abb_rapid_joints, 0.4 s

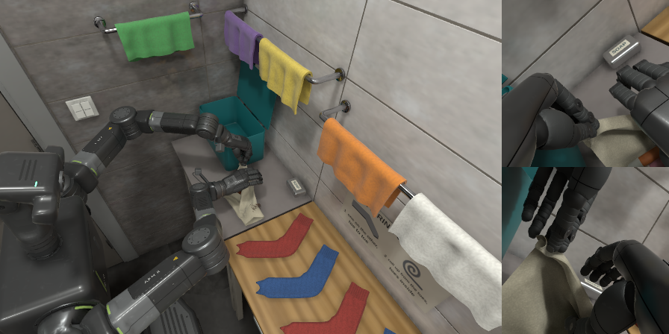R joints 100 -14 -118 71 -164 75 -57, 630 177 904, 69 13 -71, 72 -7 69, 55, tips 15 12 124, 21 82 125, 4 82 125, -13 82 122, -28 84 110. L joints 102 49 -89 89 74 -58 36, 631 237 951, 6 -8 -99, -98 17 -7, 0, tips 15 -43 125, 23 -48 125, 5 -52 127, -13 -47 122, -27 -49 109. Torso joints 216. Base. Camera 310 -476 1755, 30 61 -73, 90 -44 0
T_ROB_R: MoveAbsJ [99.7,-13.9,-117.6,71.0,-164.3,74.9,-57.3], vmax, fine, tool0;
T_ROB_R: g_MoveTo 55.2;
T_ROB_R: Set_thumb [14.7,11.6,124.2];
T_ROB_R: Set_index [21.1,81.9,125.1];
T_ROB_R: Set_middle [3.9,81.7,125.0];
T_ROB_R: Set_ring [-12.8,81.9,121.5];
T_ROB_R: Set_little [-28.1,84.1,109.5];
T_ROB_L: MoveAbsJ [102.1,49.4,-89.3,88.7,74.1,-57.8,35.9], vmax, fine, tool0;
T_ROB_L: g_MoveTo 0.0;
T_ROB_L: Set_thumb [14.7,-43.2,125.3];
T_ROB_L: Set_index [22.6,-47.7,124.9];
T_ROB_L: Set_middle [4.9,-51.6,127.2];
T_ROB_L: Set_ring [-12.9,-47.1,121.8];
T_ROB_L: Set_little [-27.3,-48.6,109.2];
Set_torso [215.8];
Set_base [0.0,0.0,0.0];

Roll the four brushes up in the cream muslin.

T_ROB_R: MoveAbsJ [101.1,-10.9,-118.2,74.2,-164.5,74.8,-56.4], vmax, fine, tool0;
T_ROB_R: g_MoveTo 52.4;
T_ROB_R: Set_thumb [14.8,13.6,124.2];
T_ROB_R: Set_index [21.1,80.9,125.1];
T_ROB_R: Set_middle [4.0,81.0,125.0];
T_ROB_R: Set_ring [-12.8,79.4,121.5];
T_ROB_R: Set_little [-27.5,81.5,109.5];
T_ROB_L: Set_thumb [17.5,-66.8,115.8];
T_ROB_L: Set_index [19.6,-36.1,119.9];
T_ROB_L: Set_middle [4.8,-41.5,122.2];
T_ROB_L: Set_ring [-12.9,-47.3,121.7];
T_ROB_L: Set_little [-27.1,-49.4,109.2];
